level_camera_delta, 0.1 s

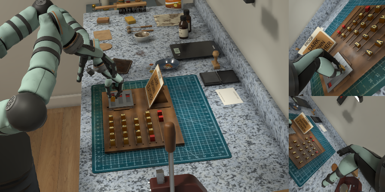R -181 626 1247, 0 100 0, 96 0 27, 81, tips 13 -10 103, 18 89 104, 3 90 105. L -176 884 1588, -21 98 -2, -97 -21 -9, 4, tips 13 -29 104, 13 -52 105, 6 -38 53. Base. Camera 952, -3 49 87, 100 6 0

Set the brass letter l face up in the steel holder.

R500500500500500500500 L499506500500500500496t501487496i502514495m500500501
